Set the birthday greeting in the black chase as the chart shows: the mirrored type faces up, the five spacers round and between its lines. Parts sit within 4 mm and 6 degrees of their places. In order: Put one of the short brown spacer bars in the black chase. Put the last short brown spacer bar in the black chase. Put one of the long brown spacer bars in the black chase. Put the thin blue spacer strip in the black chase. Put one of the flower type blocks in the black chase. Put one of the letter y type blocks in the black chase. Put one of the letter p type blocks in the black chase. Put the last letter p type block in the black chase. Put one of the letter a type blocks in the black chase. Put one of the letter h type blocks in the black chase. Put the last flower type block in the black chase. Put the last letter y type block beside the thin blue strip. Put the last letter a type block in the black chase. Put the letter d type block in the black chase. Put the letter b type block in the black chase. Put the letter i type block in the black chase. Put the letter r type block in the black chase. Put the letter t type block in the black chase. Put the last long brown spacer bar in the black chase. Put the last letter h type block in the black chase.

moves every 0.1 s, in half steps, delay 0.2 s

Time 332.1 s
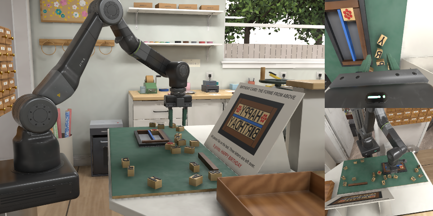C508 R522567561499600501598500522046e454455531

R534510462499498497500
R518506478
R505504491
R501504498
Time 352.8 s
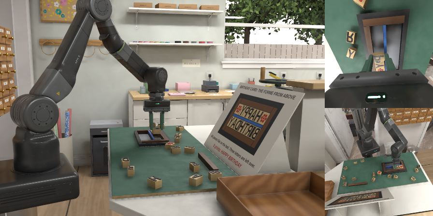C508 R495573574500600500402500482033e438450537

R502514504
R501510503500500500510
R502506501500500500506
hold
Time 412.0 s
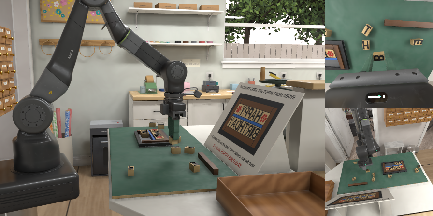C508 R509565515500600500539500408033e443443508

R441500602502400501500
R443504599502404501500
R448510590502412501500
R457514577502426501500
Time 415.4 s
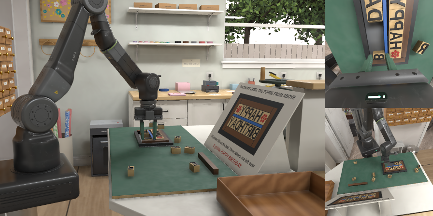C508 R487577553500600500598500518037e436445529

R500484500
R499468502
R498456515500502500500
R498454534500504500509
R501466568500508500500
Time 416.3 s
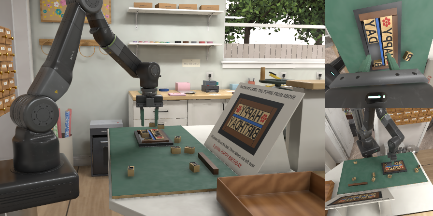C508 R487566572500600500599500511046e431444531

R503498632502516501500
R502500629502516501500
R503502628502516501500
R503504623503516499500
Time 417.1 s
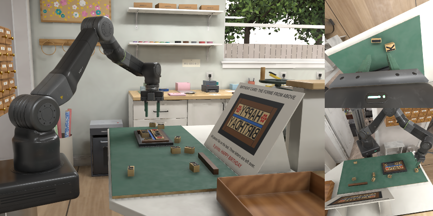C508 R488568628500600499599500486046e435466563

R501504522
R501500505
hold
hold
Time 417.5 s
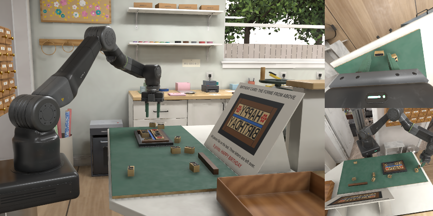C508 R488570638500600499598500482046e436475571

hold
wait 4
R499512497
R499526497
R499530497500502500500
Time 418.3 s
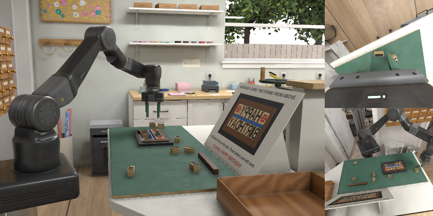C508 R489571638500600500598500483046e436475571

R499528497
R499518497
R499508497501500498481
hold
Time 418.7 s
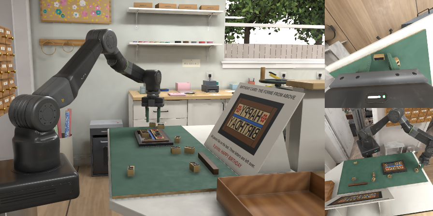C508 R489578638500600500598500482046e437478573

hold
R499498497
hold
hold
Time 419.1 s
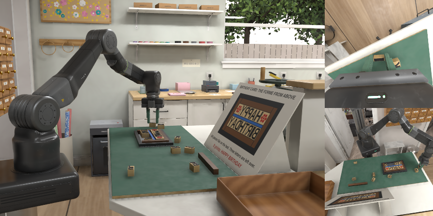C508 R489578638501600500598499482034e437478573

R499498497502500501492
hold
R499498497500500500500
hold
hold
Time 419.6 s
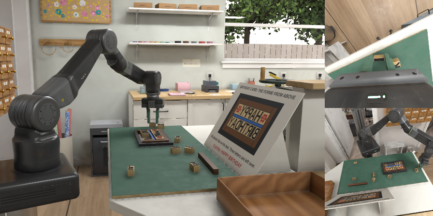C508 R489578638500600501598500482033e437477572

R499480497
R499460497
R499446495
R498444487500498500500
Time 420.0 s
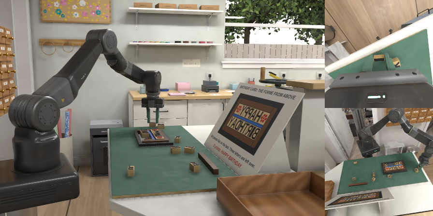C508 R489577638500600500598500482033e437477572

R497458463500494500500
R496476432500492500500
R494488401500488500500
R493494379499484502500
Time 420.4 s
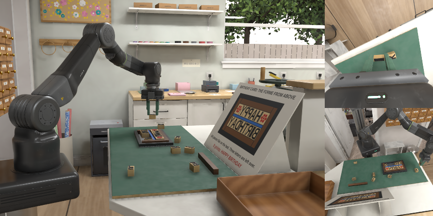C508 R488566632500600500599500485033e435467564

R492498365499482502500
R492498362498480499500
R492498362498482499500
R493500363498482499500
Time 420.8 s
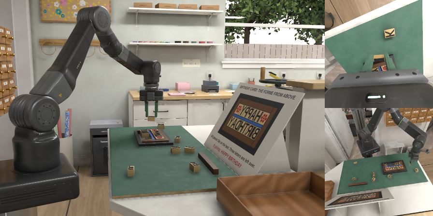C508 R487565609500600501600500495033e433456552

R493504368500482500500
R494508378499484502500
R493512398497486501500
R495514422498490499500
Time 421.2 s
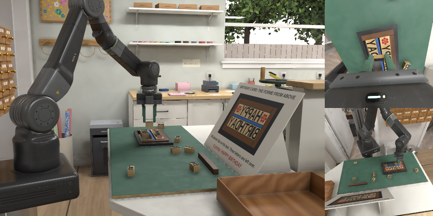C508 R486566579500600501600500510033e431446536

R498510450498494499500
R499506471500496500500
R497504489500498500500
hold
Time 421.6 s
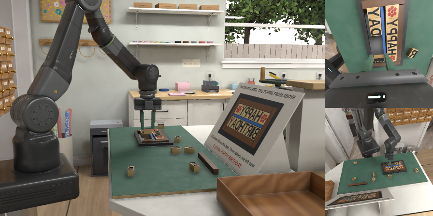C508 R486568561500600500598500518033e431443528

R498498499
hold
hold
R500504500
R499510502
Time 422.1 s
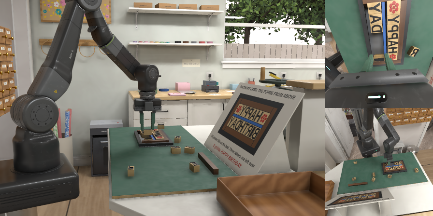C508 R485569560500600500598500518033e431443528

R500518500
R498524499
R498524496
R499520495
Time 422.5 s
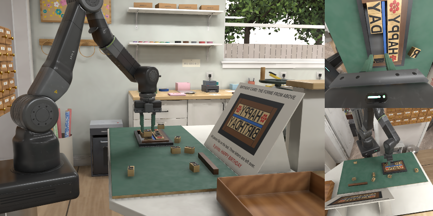C508 R485572560500600500598500518033e432444529

R500514493
R500510496500500500510
R499506495500500500504
hold
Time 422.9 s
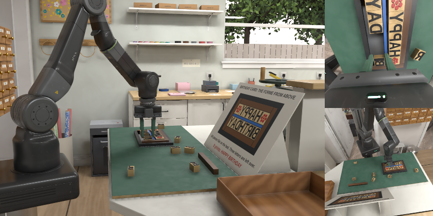C508 R485576560500600500598500519033e434445531

hold
hold
R500498500
hold
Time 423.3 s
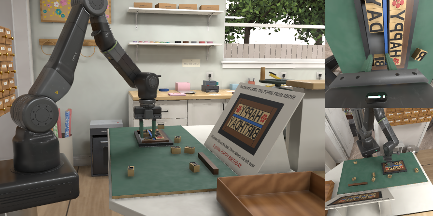C508 R485577559500600500598500519037e435446532

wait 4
R497500501
hold
hold
hold
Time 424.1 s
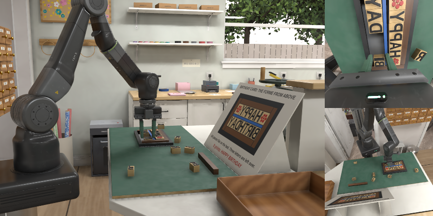C508 R485577560500600500598500519037e435446532

R499484497
R499468497500498500500
R507456500500490500500
R519454500500478500509
R538466502500458500500
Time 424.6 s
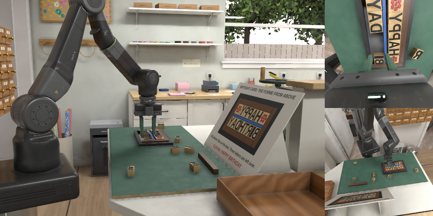C508 R486573560500600500598500520037e433445530

R555482505500440500500
R568494508500428500500
R573500506500420500500
R571504505501420498500
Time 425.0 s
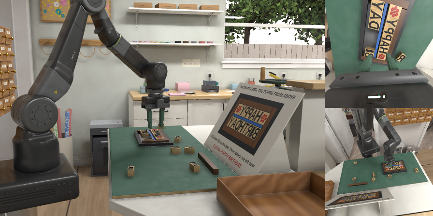C508 R496566561500600500584500554047e435444528

R564506506501426498500
R554508504501440498500
R542512504501454498500
R525508501498470499500
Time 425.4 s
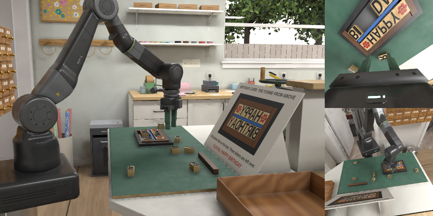C508 R511568562499600500540500592046e445450532

R513504498498484499500
R504504500501492498500
R500504500
hold
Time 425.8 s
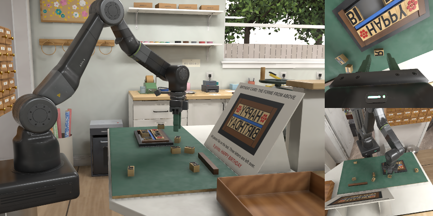C508 R517570563500600500521500598046e450454533

hold
hold
R498514499500502500500
R498528499
R498532499
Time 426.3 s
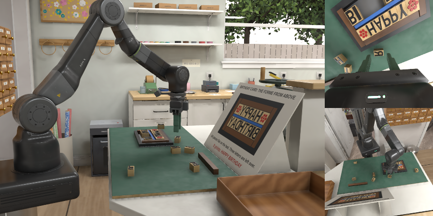C508 R517571563500600500521500598046e450454533

R499528497
R499518497
R498508499500502500481
hold
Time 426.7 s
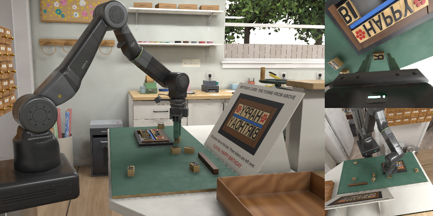C508 R517577563500600500521500598046e453457535

R498500499
hold
hold
hold
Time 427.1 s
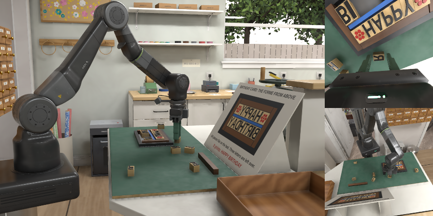C508 R517578563500600500522500598035e453458536

hold
R498500499500500500492
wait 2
R498482499
R498464499
R497450498
R491446499500506500500
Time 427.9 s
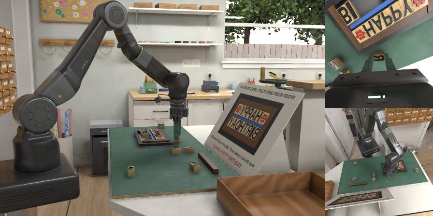C508 R517576563500600500522500598033e453457536

R475460499500526500500
R456478499500546500500
R434490500501568498500
R418498500500584500500
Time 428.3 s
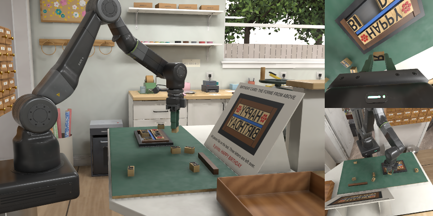C508 R513567563500600500535500594033e447452532

R412504499500588500500
R418508500502586501500
R431510498502572501500
R447510499499556502500
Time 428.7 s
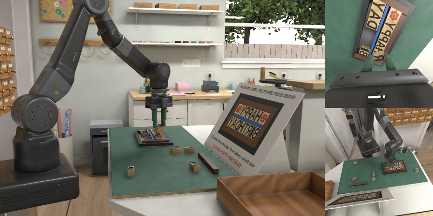C508 R493567563501600500588499548033e434445530

R466508498499536502500
R482504499500520500500
R491502499
hold
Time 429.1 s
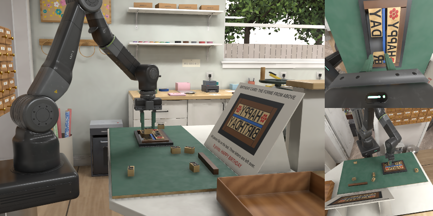C508 R485569563500600500598500521033e431443529

hold
hold
R499504497
R500510496
R499518497
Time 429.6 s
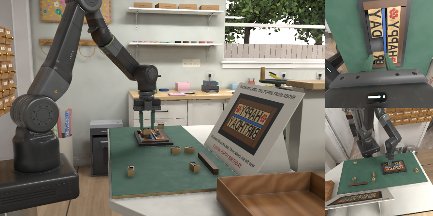C508 R485569563500600500598500519033e431443530

R499524497
R499524497
R500520496
R500514496
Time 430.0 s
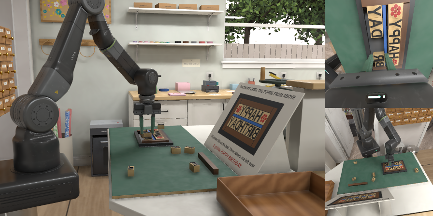C508 R485574563500600499598500519033e433445532

R499510495502500501510
R499504495500500500504
hold
R498500496500500500500
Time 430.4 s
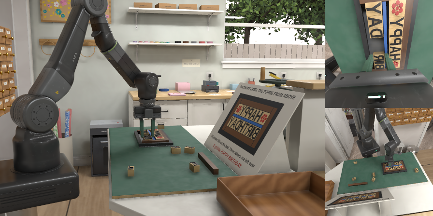C508 R485577562500600500598500519033e435446533

hold
hold
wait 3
R498482499
R502466497500502500500
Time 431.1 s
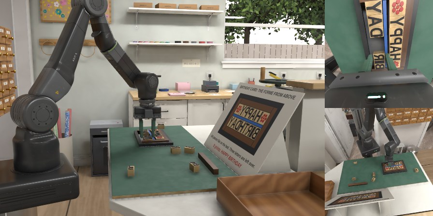C508 R485577562500600500598500519037e435446533

R512454488500506500500
R526450476500512500505
R551462454500522500500
R573480432500532500500
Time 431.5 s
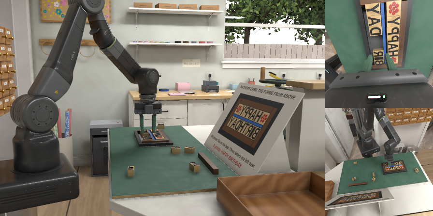C508 R486571561500600500599500517037e432444530

R590494419500538500500
R598498414500540500500
R595504415498540499500
R588510420498538499500
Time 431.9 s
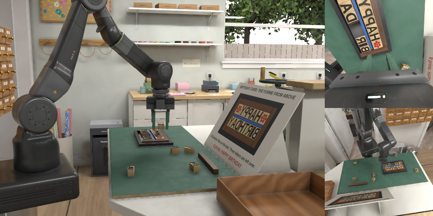C508 R505566545500600501599501490042e442445521

R572514434498532499500
R554514448499526497500
R533510468499516497500
R517506482500508500500
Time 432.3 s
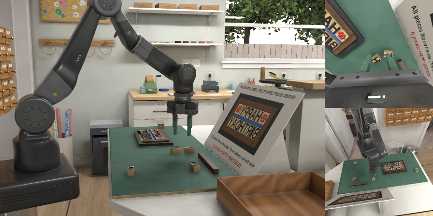C508 R522568531499600500594501466042e452450518

R506506494
hold
R497502501
hold
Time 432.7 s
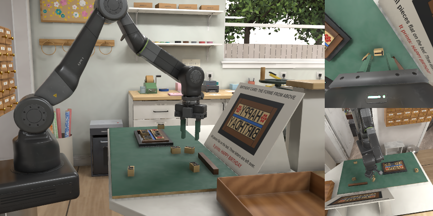C508 R527570526500600500591501458042e456452516

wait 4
R497498501
hold
hold
hold
R498512499
